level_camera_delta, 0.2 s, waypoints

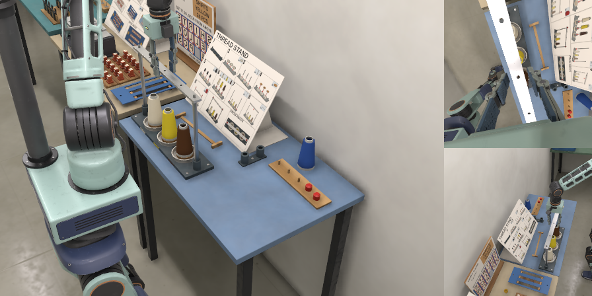R -186 850 1508, 0 100 1, 84 0 54, 44. Base. Camera 1151, 0 62 79, 100 0 0

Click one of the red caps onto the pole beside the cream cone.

R500496500 B500500500
